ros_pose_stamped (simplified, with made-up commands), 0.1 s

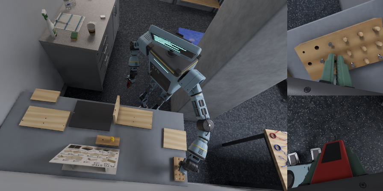R 129 -342 549, 26 1 -97, 0 -100 -1, 42. L 384 693 817, 0 2 -100, 97 24 0, 6. Base. Camera 792 391 2058, -41 -28 -87, -76 63 15
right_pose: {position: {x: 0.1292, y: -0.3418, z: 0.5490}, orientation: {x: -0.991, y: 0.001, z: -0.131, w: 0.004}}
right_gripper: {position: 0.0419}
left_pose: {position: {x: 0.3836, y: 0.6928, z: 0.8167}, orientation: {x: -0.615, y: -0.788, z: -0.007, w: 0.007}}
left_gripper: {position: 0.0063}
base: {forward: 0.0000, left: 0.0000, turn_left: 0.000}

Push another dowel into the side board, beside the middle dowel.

right_pose: {position: {x: 0.1290, y: -0.3419, z: 0.5499}, orientation: {x: -0.991, y: 0.001, z: -0.131, w: 0.004}}
right_gripper: {position: 0.0319}
left_pose: {position: {x: 0.3836, y: 0.6887, z: 0.8396}, orientation: {x: -0.615, y: -0.788, z: -0.007, w: 0.006}}
left_gripper: {position: 0.0003}
